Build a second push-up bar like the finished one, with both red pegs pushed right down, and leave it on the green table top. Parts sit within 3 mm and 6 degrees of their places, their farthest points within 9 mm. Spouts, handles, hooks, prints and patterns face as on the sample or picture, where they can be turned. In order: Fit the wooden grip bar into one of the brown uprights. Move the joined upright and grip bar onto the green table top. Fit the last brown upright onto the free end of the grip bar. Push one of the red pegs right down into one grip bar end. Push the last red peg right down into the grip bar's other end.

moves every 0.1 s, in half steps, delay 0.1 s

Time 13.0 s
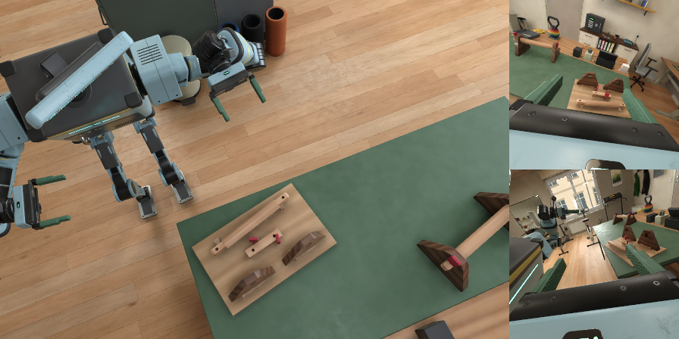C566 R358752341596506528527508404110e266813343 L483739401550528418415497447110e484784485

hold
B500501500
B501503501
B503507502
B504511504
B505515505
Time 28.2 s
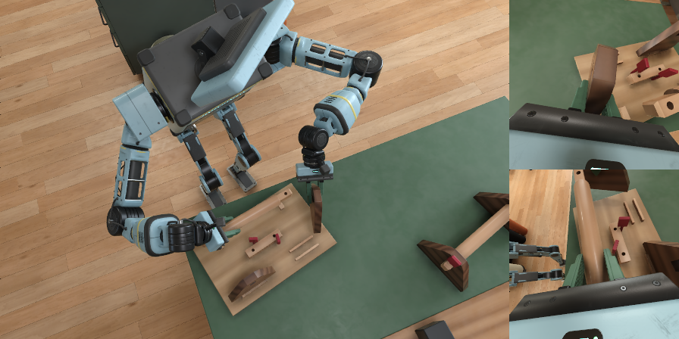C566 R472797333560572535551500414035e383803338 L536804355508571429401500489023e579765455

R530496515500504500500 L509500544500464500500
R538498519500506500500 L509498542500466500500e498494496
R542498521500506500500 L507498534500474500500e496492494
R542498521500506498500 L506498522500482500500e498496496
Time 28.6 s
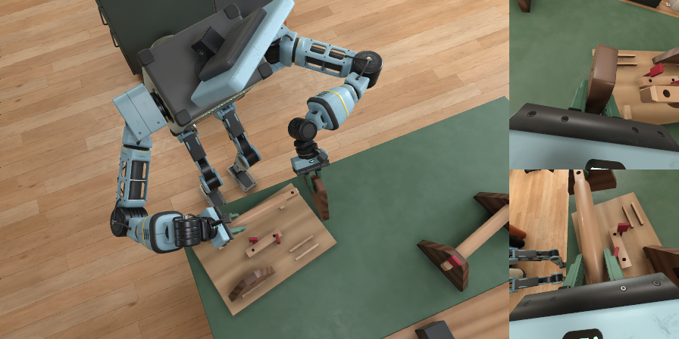C566 R478796335560573533548500412035e387803338 L538804365526571434407500464023e579766455

R536500519 L502502512500490500500e498500496
R524498510
R512500504
R502500502500502500500
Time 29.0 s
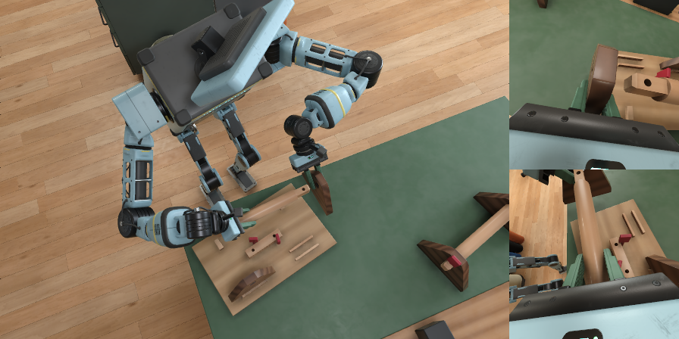C566 R485796339562572531546500411035e392804338 L539804368531570436410500455023e579765454

hold
hold
R502498500
R506500502
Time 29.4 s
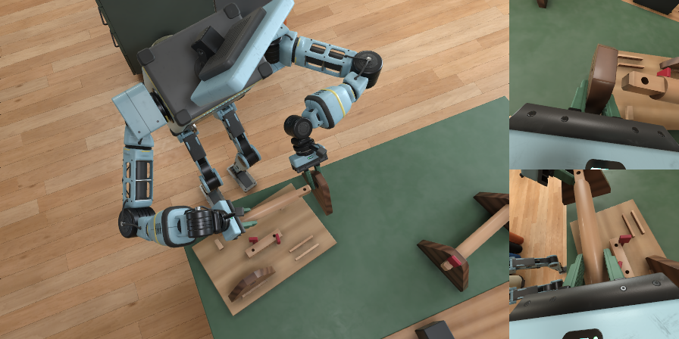C566 R486796339562572531545500411035e393804338 L539804368531571436410500456023e579765454

R512502506502500498500
R520502510
R526500514502500500500
R526498514
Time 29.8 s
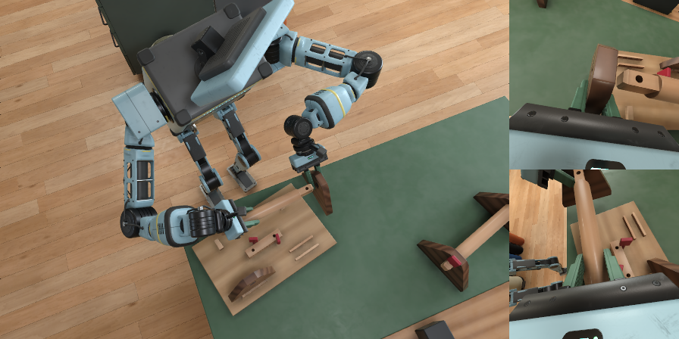C566 R488796340562572531545500411035e395804338 L539804368531571436410500456023e579765454

R526498512
R528500514
R534500517e534506503
R538500519 L496498500
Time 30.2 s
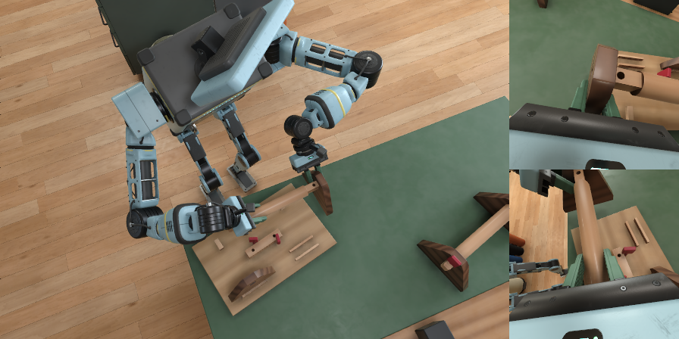C566 R494796343562572532545501411035e400804338 L539805368532571437411500455023e579765455

R540498521 L492498498
R532498517 L490496498500506498500
R524500514 L488498496
R518500508 L490498496500506498500
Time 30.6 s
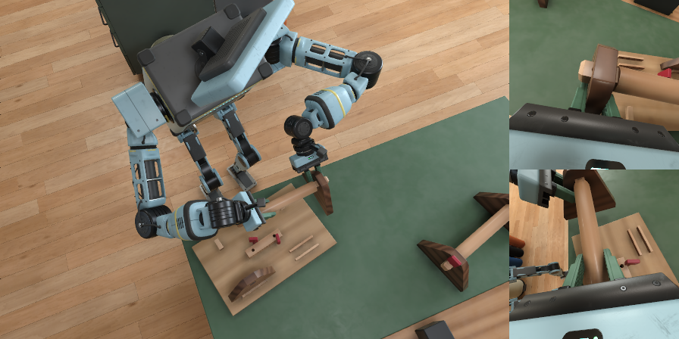C566 R501796347561572532545501411035e407804338 L539805368531571436410500456023e579765454

R512500506 L490498498
L492498500500504500500
R504500504 L492498500500502500500
R500498502 L496498500
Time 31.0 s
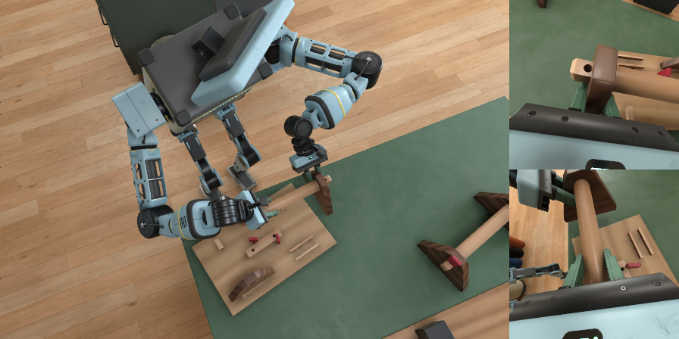C566 R503796347561572532545501411035e408804338 L539805367531571437410500456023e579765454

L496498502500500500500
R500500500 L498498502
hold
hold
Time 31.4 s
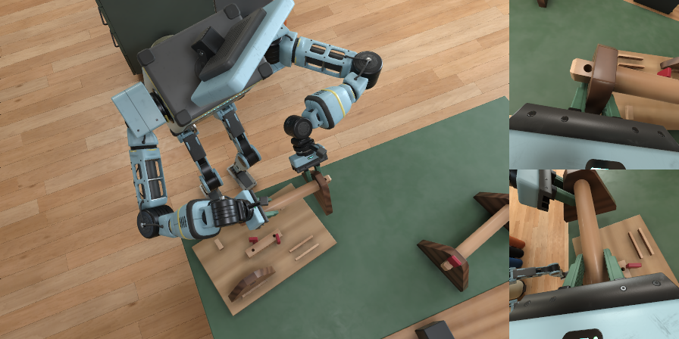C566 R502796347561572532545501411035e408804338 L539805368531571437410500455023e579765454

R500498500
R500498500500500500517
hold
hold
L500498500498500500500
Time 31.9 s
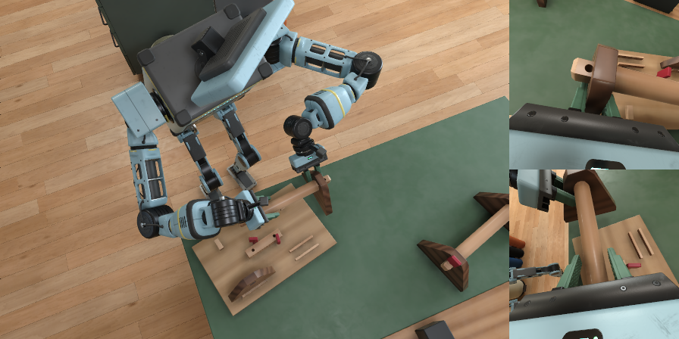C566 R502796347561572532545501411052e408804338 L539805368531571437410500456023e579765454

R498500500
R492492496
R482480490 L502498500
R464462477 L506496502
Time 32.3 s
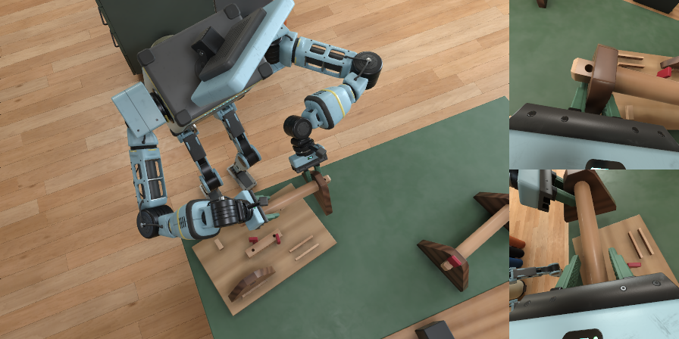C566 R502796347561572532545501411052e408804338 L539805368531571437410500456023e579765454

R447452465500500500497 L516498506
R439460445500498498500 L534498511
R439478431500496498500 L554498515e517496554
R441492421500494500500 L570498519e519496568
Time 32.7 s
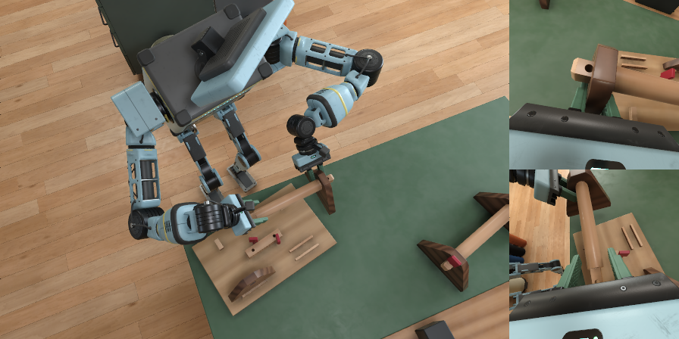C566 R492787339562572532545501411049e401799335 L543805369531571437410500456023e580766458

R439498415500494500500 L578498523498502502500e515500574
R442502413502494500500 L580500525e513504576
R442504411500494500500e466470491 L582498525e509502572
R452512411500496498500e476466492 L582498525e507500566
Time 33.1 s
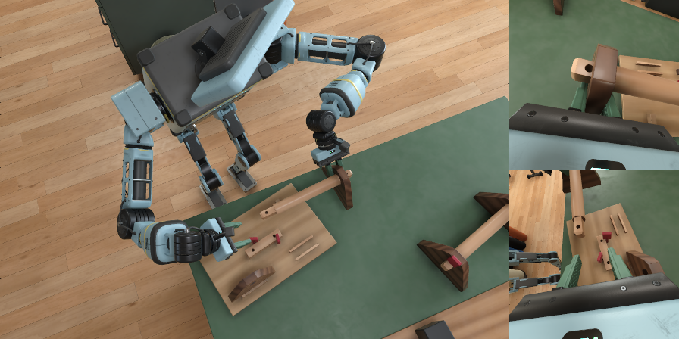C566 R479786321561571535549501413049e394795334 L559805373530571436410500457023e584766473

R464522409500496498500 L582498523
R482538410500494500500 L580500523
R496548412500494500500 L580502523
R503550418 L572500521498502500500
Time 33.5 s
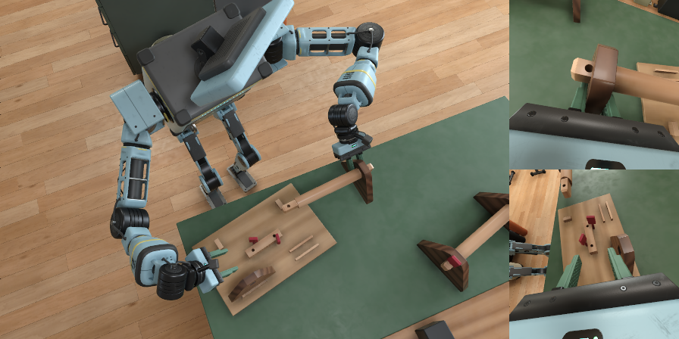C566 R471791302560570538553501415049e393789332 L576805378530571436410500457023e584766486

R503546426498496500500 L562500517
R501536442 L560502517
R503526460498498500500 L562506519
R502514478 L560506519e498496522
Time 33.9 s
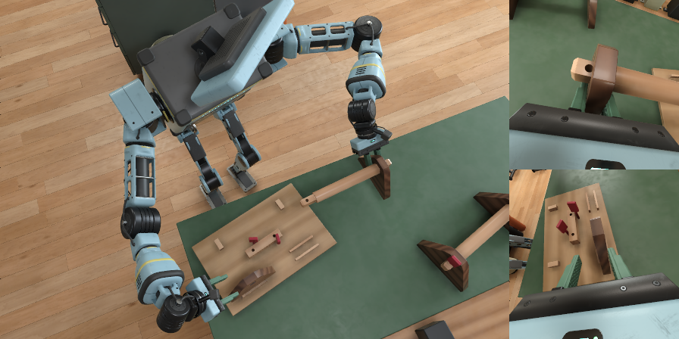C566 R471800286560569540556500417049e403782330 L591805382530570435409500458023e584767494

R502504492 L552504517
R500502498 L540500513
L524498506
L510502504500502502500
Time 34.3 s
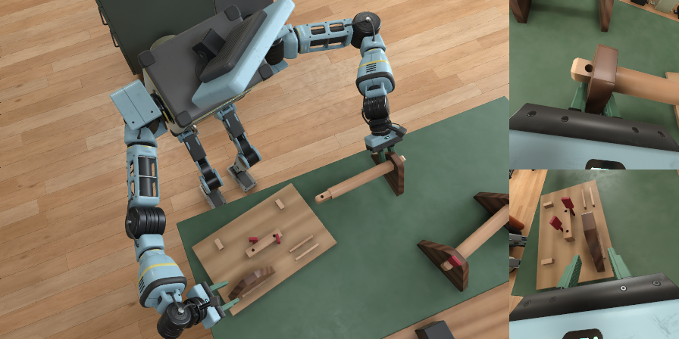C566 R471802283560570540556500417049e407780330 L602807385530570435409500458023e583767498

L502500502
hold
hold
hold
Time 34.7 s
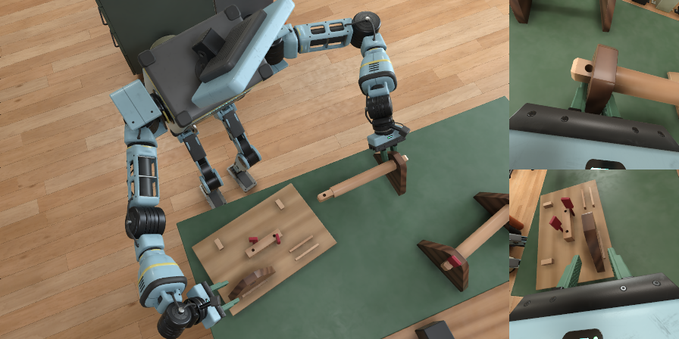C566 R471802283560570540556500417049e407780330 L604807386529571435409500459023e583767499

hold
hold
L498496498
hold
L498498500
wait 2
R500500500500500500497
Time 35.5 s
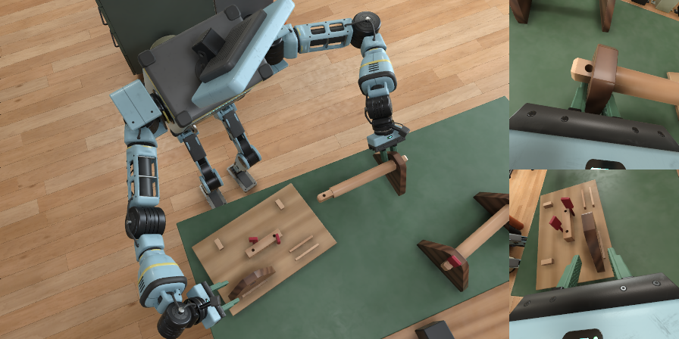C566 R471802283560570540556500417049e407780330 L603807386529570435409500459023e583767499

R506506504
R512516508
R524530514
R532540521
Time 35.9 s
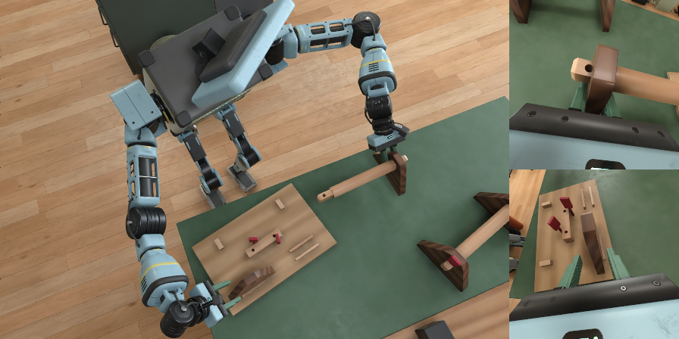C566 R473804284560570540556500417046e407781330 L603807386529571435409500459023e583767499

R538544525
R536542525
R530536521
R524530516
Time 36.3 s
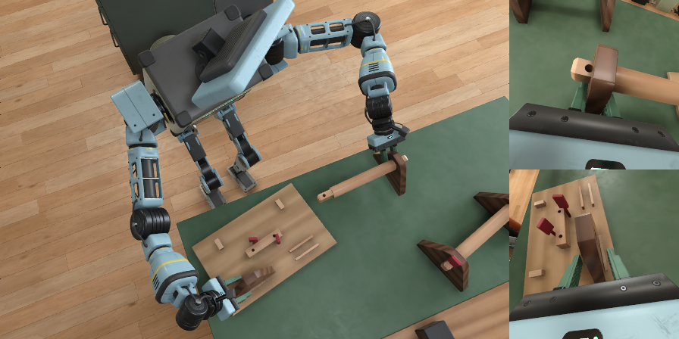C566 R481813289559570540556500417046e408788332 L603807386529571435409500459023e583767499

R516520510
R510512506
R504504504
hold
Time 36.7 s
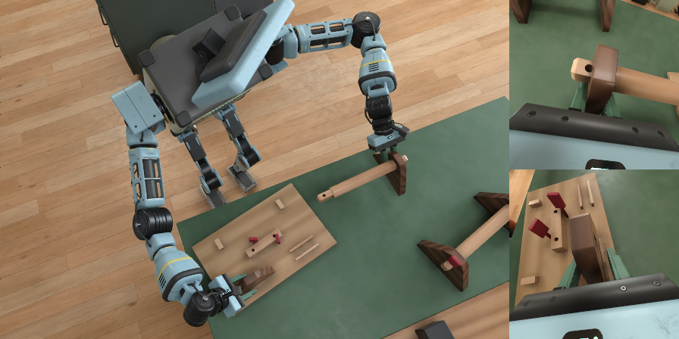C566 R484817291560570540556500417046e409792333 L603807386529571435409500459023e583767499

hold
R500500500500498500460
R500500500500498500460
R500500500500500500460
R500500500500502500473
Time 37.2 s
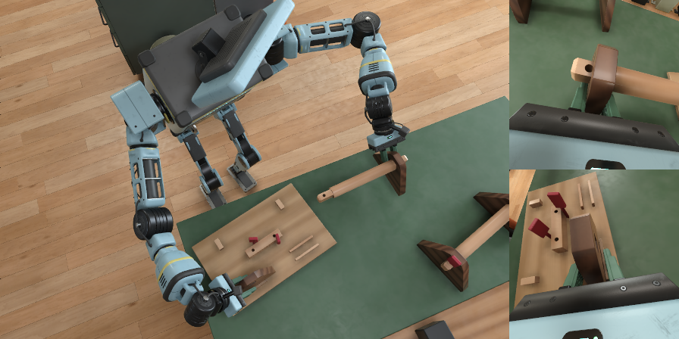C566 R484817292559570540557500418027e409792333 L603807386529571435409500459023e583767499

hold
hold
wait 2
R498492500
R500478500
